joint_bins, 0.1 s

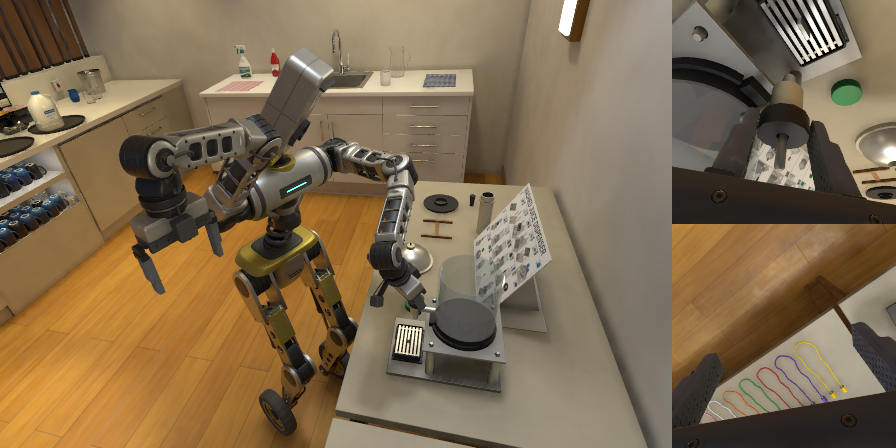R joints 142 -13 97 79 41 103 105, 345 -430 515, 0 0 -100, -10 100 0, 110. L joints 99 -5 -111 62 -89 95 -41, 510 27 197, 11 43 -90, -96 26 0, 41. Torso joints 419. Base. Camera 933 -606 941, -62 56 -55, 71 70 -8

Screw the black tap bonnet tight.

128 128 128 127 128 128 128 255 135 136 124 150 122 114 107 87 127 128 128 128
